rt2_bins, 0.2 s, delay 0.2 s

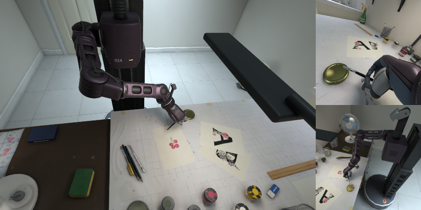R 389 251 43, -19 31 -93, 85 52 0, 0, tips 15 31 90, 16 45 92, 5 37 56, -8 34 50, -18 34 46. Camera 816 5 650, -65 18 -74, 19 98 8

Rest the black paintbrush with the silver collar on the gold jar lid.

0 116 149 120 126 128 145 254 128 128 128 128 128 128 128 128 128 128 128 128 128 128 128
